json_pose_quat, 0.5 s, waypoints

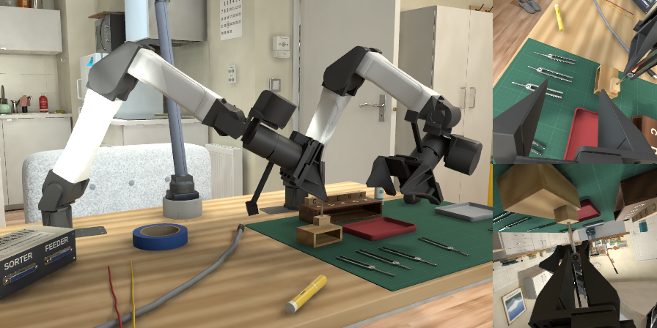R 334 194 877, 12 88 -47, -99 15 3, 15. L 421 293 905, 21 -80 -57, -96 -28 3, 75. Camera 1157 -343 1083, -90 41 -14, 41 91 -1
{"right": {"position": [0.334, 0.194, 0.877], "rotation": [0.383, -0.552, 0.655, 0.346], "gripper": 0.015}, "left": {"position": [0.421, 0.293, 0.905], "rotation": [0.290, 0.712, -0.526, 0.364], "gripper": 0.075}}

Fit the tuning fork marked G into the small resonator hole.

{"right": {"position": [0.333, 0.193, 0.872], "rotation": [0.389, -0.554, 0.649, 0.349], "gripper": 0.005}}
